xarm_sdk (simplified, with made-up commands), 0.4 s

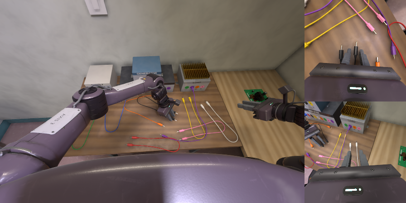R 384 -456 988, 65 30 -70, 42 -91 0, 24. L 422 -144 797, -28 -40 -87, -81 58 0, 26. Base. Camera 123 -7 1477, 52 -3 -85, -6 -100 0
right.set_servo_cartesian([384.3, -456.0, 987.5, 179.9, -45.8, 25.1])
right.set_gripper_position(187)
left.set_servo_cartesian([421.9, -143.5, 797.1, 180.0, -29.2, -125.4])
left.set_gripper_position(203)
base.move(0.0, 0.0, 0.0)

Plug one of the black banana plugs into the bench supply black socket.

right.set_servo_cartesian([384.3, -456.3, 987.4, 179.9, -45.8, 25.1])
left.set_servo_cartesian([422.1, -143.6, 796.4, 180.0, -29.2, -125.4])
left.set_gripper_position(2)
base.move(0.1, -0.1, 0.0)
